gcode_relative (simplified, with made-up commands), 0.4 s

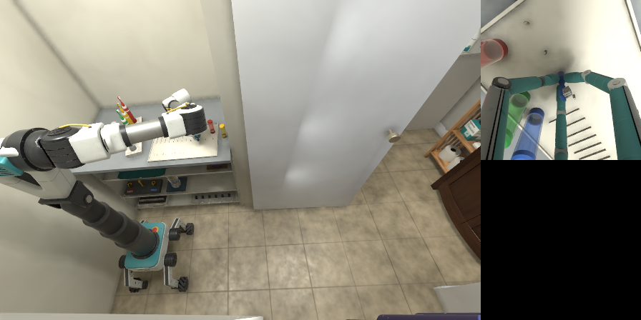R 490 -435 41, 0 0 -100, -50 87 0, 8, tips 0 -9 199, 10 6 199, -8 6 199. Base. Camera -407 -776 998, 59 7 -81, -2 -100 -9

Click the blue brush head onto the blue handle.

G91 G1 X0.8 Y29.6 Z68.8 A0.1 B0.0 C10.6 S9.0
